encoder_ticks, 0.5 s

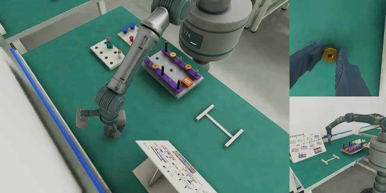R joints -15 79 41 -10 51 138, 807 169 850, 18 -9 -98, 87 -45 20, 29. Torso joints 281. Base. Camera 872 547 1652, -31 -45 -84, -79 61 -3
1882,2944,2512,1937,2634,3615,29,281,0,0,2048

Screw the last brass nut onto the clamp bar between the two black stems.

1891,2849,2667,1978,2552,3386,0,281,0,0,2048
